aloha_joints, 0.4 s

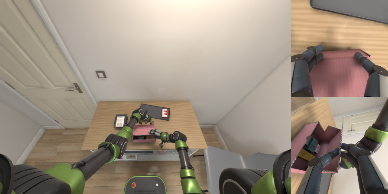R joints 3 -11 93 38 -73 -74, 462 -52 196, 43 88 -20, 16 15 98, 0, tips 0 -6 144, 12 10 147, -12 6 144. L joints -18 29 42 42 -60 80, 609 -13 87, 18 1 -98, -12 -99 -3, 79, tips 0 48 145, 12 -49 147, -12 -49 147. Torso joints 808. Base. Camera 110 -2 1032, 67 -1 -74, -1 -100 0
[-0.322, 0.502, 0.729, 0.729, -1.045, 1.390, 0.63, 0.000, 0.048, 0.145, 0.012, -0.049, 0.147, -0.012, -0.049, 0.147, 0.057, -0.198, 1.632, 0.668, -1.266, -1.285, 0.00, 0.000, -0.006, 0.144, 0.012, 0.010, 0.147, -0.012, 0.006, 0.144, 0.808, 0.000, 0.000, 0.000]

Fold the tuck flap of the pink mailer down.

[-0.323, 0.500, 0.729, 0.729, -1.052, 1.388, 0.65, 0.000, 0.051, 0.145, 0.012, -0.048, 0.147, -0.012, -0.049, 0.147, 0.028, -0.255, 1.536, 0.814, -0.843, -1.625, 0.00, 0.000, 0.019, 0.128, 0.012, -0.019, 0.132, -0.012, -0.010, 0.137, 0.807, 0.000, 0.000, 0.000]
